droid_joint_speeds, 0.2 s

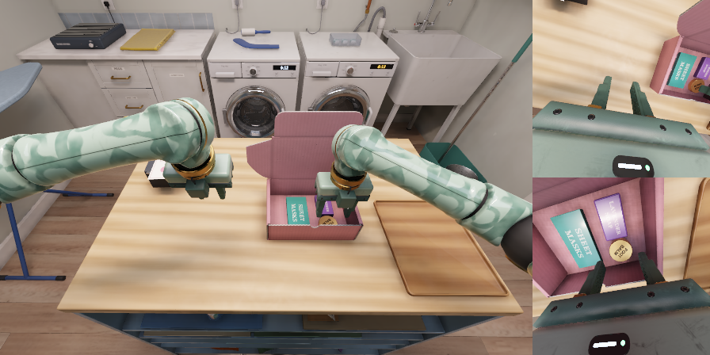R joints 61 34 -64 100 105 -122 100, 463 -167 73, 0 0 -100, -1 -100 0, 59. L joints 80 34 -78 117 105 -118 118, 447 117 166, 26 0 -97, 0 -100 0, 34. Torso joints 377. Base. Head 0 47. Camera 133 0 553, 68 0 -73, 0 -100 0

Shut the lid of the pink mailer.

[0.09, 0.31, 0.31, 0.47, 0.28, -0.30, 0.08, 0.50, -0.13, 0.07, 0.10, 0.07, -0.25, 0.09, -0.17, 0.58, 0.004, 0.000, 0.000, 0.00, 0.00, 0.00]
